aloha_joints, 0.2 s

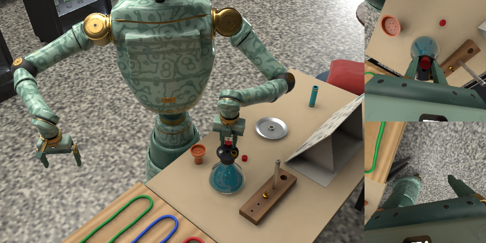R joints 51 68 -59 105 104 -101 64, 415 -390 213, 0 0 -100, 0 -100 0, 110. L joints 31 45 -43 125 103 -135 -91, 343 223 196, -1 0 -100, 32 95 0, 34. Torso joints 386. Base. Camera 1341 94 1213, -75 -3 -67, 1 100 -6
[0.533, 0.780, -0.757, 2.189, 1.800, -2.358, -1.589, 0.31, 0.887, 1.191, -1.025, 1.829, 1.816, -1.764, 1.124, 1.00, 0.386, 0.000, 0.000, 0.000]

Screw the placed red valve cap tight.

[0.571, 0.803, -0.811, 2.184, 1.782, -2.304, -1.146, 0.31, 0.885, 1.190, -1.025, 1.827, 1.814, -1.762, 1.122, 1.00, 0.387, 0.000, 0.000, 0.000]
